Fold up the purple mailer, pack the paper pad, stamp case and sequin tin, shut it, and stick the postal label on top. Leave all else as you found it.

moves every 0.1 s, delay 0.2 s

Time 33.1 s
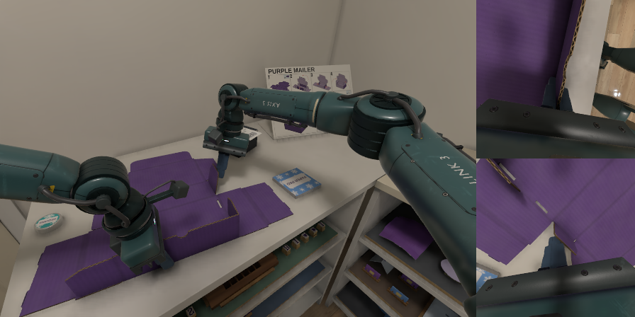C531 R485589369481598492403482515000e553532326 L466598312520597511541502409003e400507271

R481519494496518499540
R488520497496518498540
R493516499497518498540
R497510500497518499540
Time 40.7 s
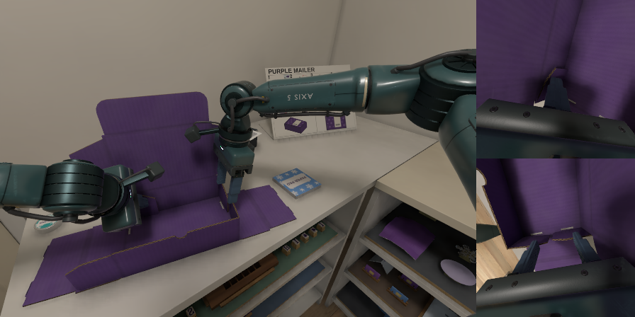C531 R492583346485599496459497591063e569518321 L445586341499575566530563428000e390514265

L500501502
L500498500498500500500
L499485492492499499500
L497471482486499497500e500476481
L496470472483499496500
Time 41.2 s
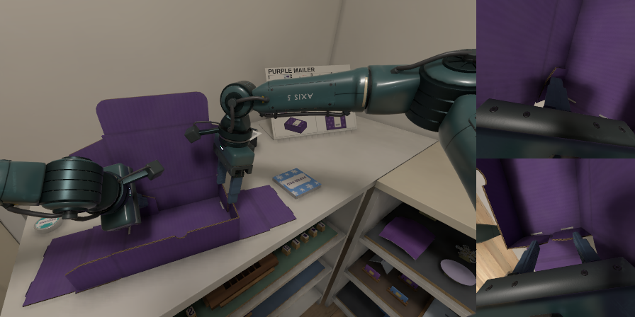C531 R492583346485599496459497591063e569518321 L445585341499577564530561427000e390513265

L495480464482499495500
L494491456482499495500
L492498451482499495500
L491501449482500495500e483505474
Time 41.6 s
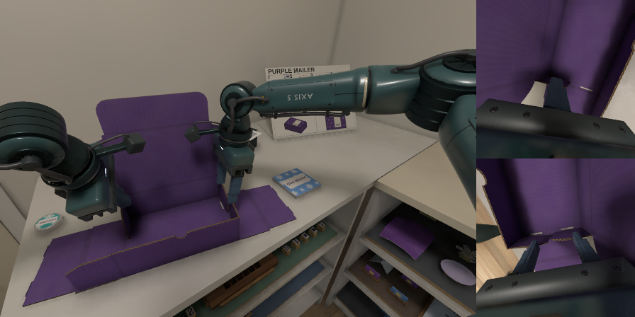C531 R492583346485599496459497591063e569518321 L443574327504590544535540415000e388506256

L491502449482500495500e484506474
L491505449482499496500e484509476
L491510453483499496500e486512480
L494526471488500498500e491513494
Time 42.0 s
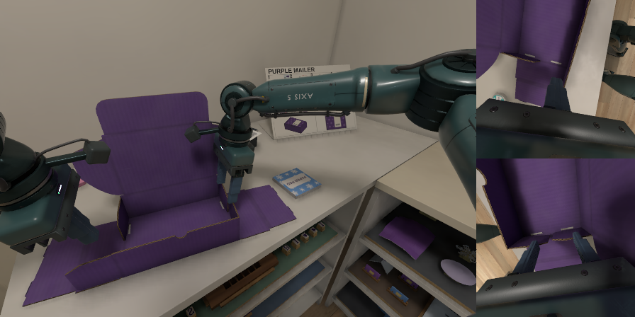C531 R492583346485599496459497591063e569518321 L439573305511597520537515408000e380507245

L497540491493500499500e496513508
L493531511497500499500
L488512524500500498500
L492502531502500497500
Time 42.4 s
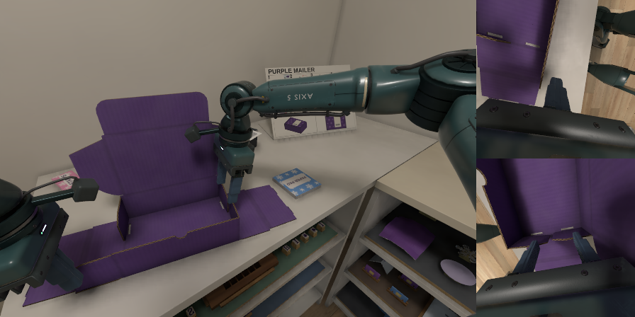C531 R492583346485599496459498591063e569518321 L437583295514599506538501407000e376513242

L500501534502500496500
L511500533502500496500
L519501530502500496500
L525501523502500496500e514497523
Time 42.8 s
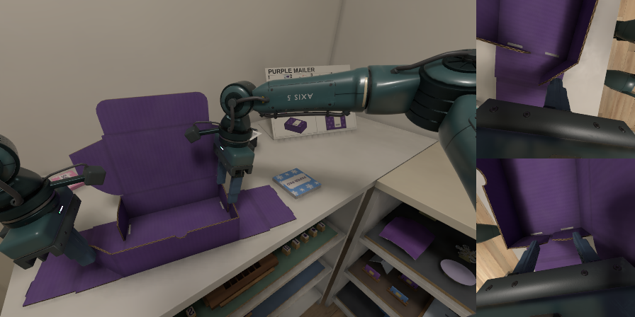C531 R492583346485599496459497591063e569518321 L435586308519598508538500407000e377516247

L526501516501500496500e513495518
L527500507501500497500e511496514
L529500501502499497500e508497510
L527501494502500497500e505496505
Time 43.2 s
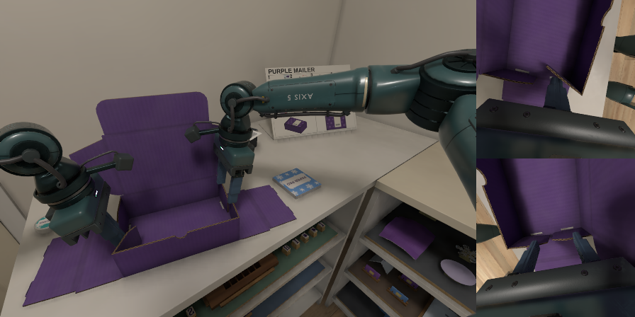C531 R492583346485599496459497591063e569518321 L444586316524597509538500407000e383515257

L521501489501500497500
L513501490
L505498495500501499500
L493482500500507502500
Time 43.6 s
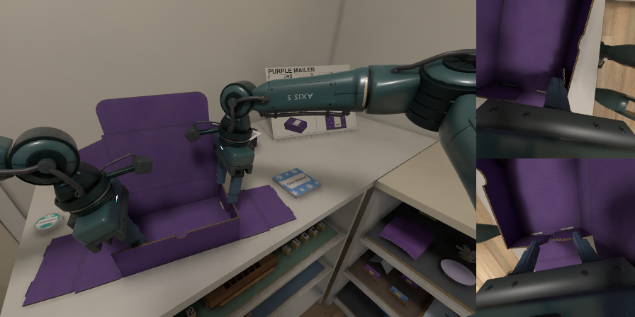C531 R492583346485599496459498591064e569518321 L456586313528595512538501408000e386513260

L479467504500513506500
L470470504500516507500
L468484501500517507500
L467494498500518506500
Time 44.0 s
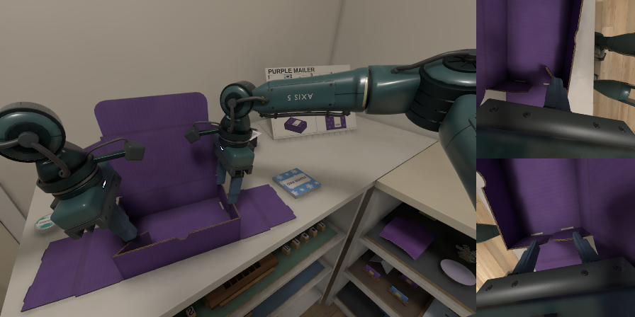C531 R492583346485599496459497591064e569518321 L451576313524597510526503403000e385512257

L467500496500518505500e490505487
L467503496500518505500e491505487
L467502496500518506500e491506488
L467503496499518506500e491507489
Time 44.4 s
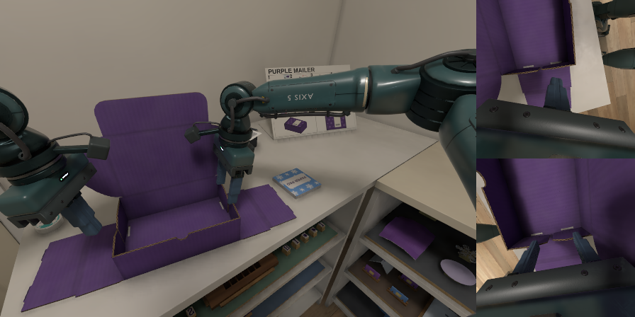C531 R492583346485599496459497591063e569518321 L436574312517598505499505400000e381513252

L467503496499518505500e492506488
L467503496500518505500
L467502496500518506500
L468503496500518506500
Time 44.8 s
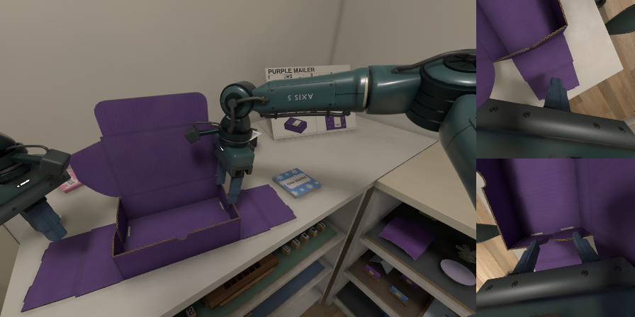C531 R492583346485599496459497591063e569518321 L422575309510599501472504404000e377516246

L470505496500518505500
L473509496499518505500
L476514496499519505500
L481521496499519504500
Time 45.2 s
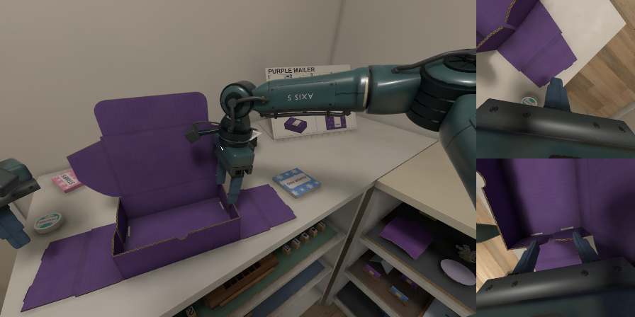C531 R492583346485599496459497591063e569518321 L409576307503600500447502415000e373519241

L487524497499517503500e497507497
L493517499499511502500
hold
L500502501
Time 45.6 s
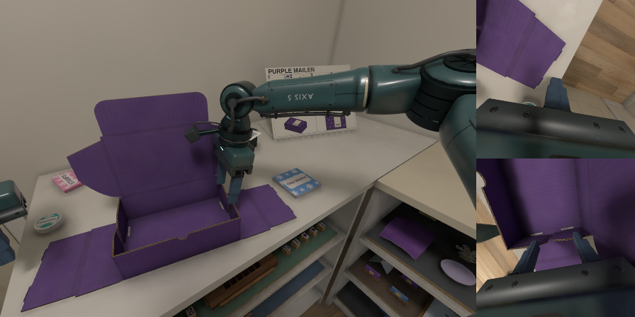C531 R492583346485599496459497591063e569518321 L401584305497600499427497432000e371523238

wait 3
L500501502
hold
L501501502
hold
L500501502
hold
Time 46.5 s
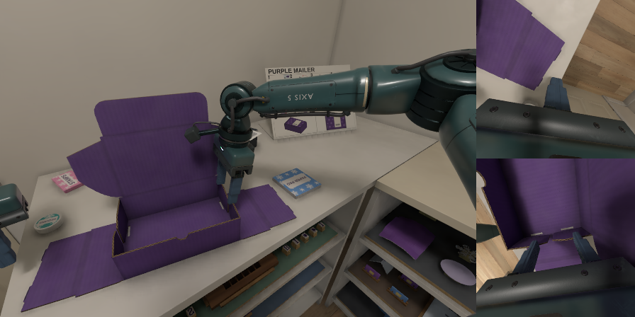C531 R492583346485599496459497591063e569518321 L401585305497600499426497433000e371524238

L499513503
L499535505
L499541505499501500500
L500527503
L503512503
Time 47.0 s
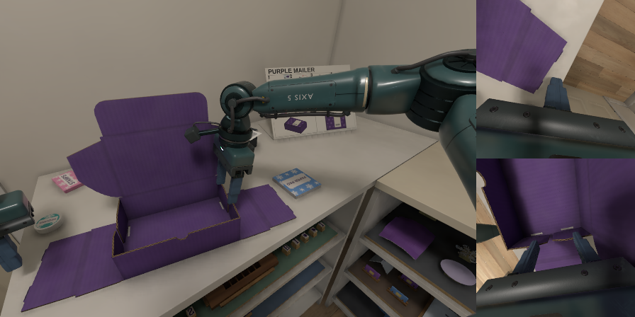C531 R492583346485599496459497591063e569518321 L401592306497600499426497433000e371526240

L506505504
L507501504
L505498503
L505494503
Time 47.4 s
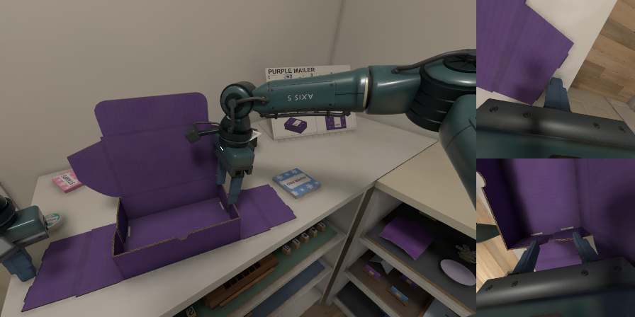C531 R492583346485599496459497591063e569518321 L402599307496600499425496433000e371528243

L506489503e501493499
L507487504e502492500
L509487505501500498500e502493501
L509488505
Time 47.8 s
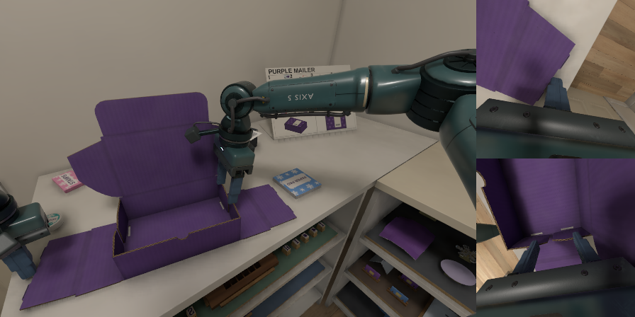C531 R492583346485599496459497591063e570518321 L402597307495600498426495433000e372527243

L509489505
L505499503
L497514500
L492522498
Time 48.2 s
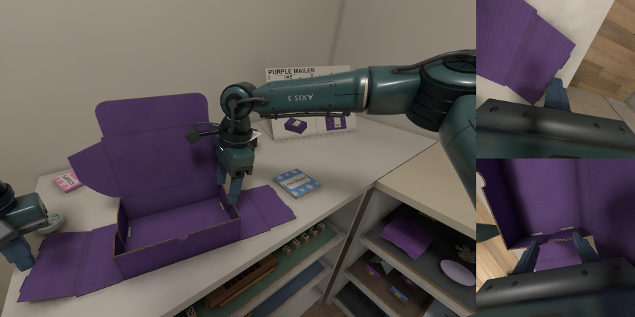C531 R492583346485599496459497591063e570518321 L404591308496600498426496433000e373525243

L494520499
L498512500
L503505502
R503519498 L505498503500500499500
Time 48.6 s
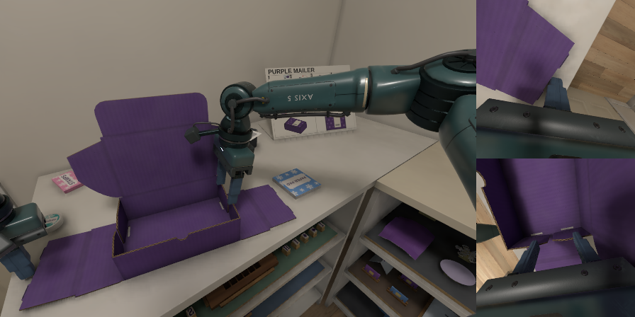C531 R492583346485599496459497591063e569518321 L402597307497600499425497433000e371528242

L505492503501500497500
L506485504502500494500
L508479505504500490500
L511475506506500486500
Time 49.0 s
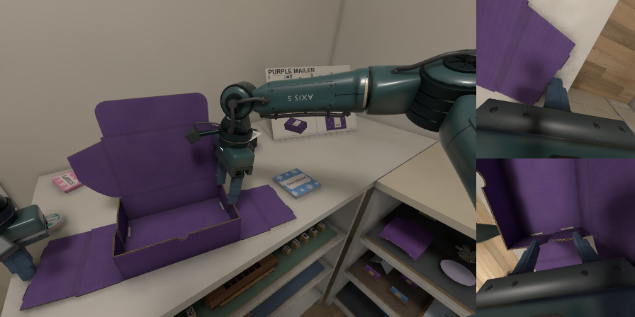C531 R492583346485599496459497591063e570518321 L402598307498600499426498433000e371528242

L514473507507500483500
L517473507507500482514
L519474507507500482500
L521477507507500482528e498501489
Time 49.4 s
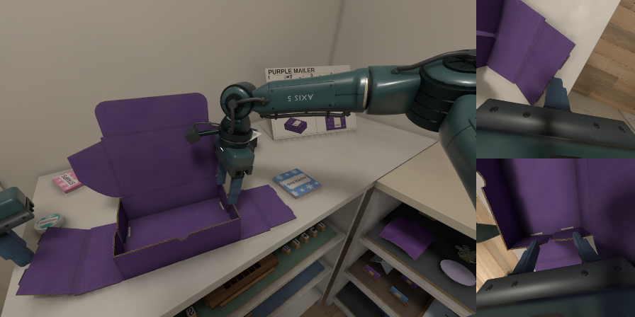C531 R492583346485599496459497591063e569518321 L406587308516598507427517434000e369529235

L522480508507500482500
L525482509508502484524
L527484510509505486500
L530489511509507489520
